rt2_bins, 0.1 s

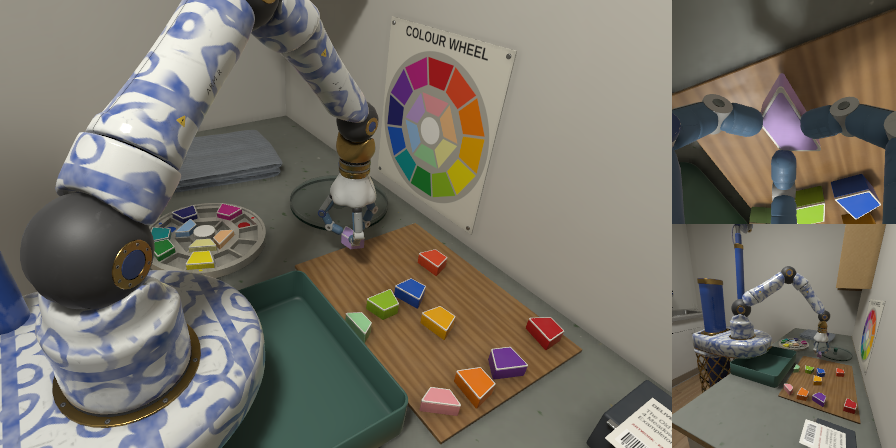R 515 212 66, 0 0 -100, 63 -77 0, 29, tips 0 -24 133, 18 10 132, -19 11 132. Base. Camera 71 -413 614, 45 69 -56, 85 -53 3

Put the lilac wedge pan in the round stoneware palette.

0 123 133 131 128 128 133 230 128 128 128 128 128 128 128 128 128 128 128 128
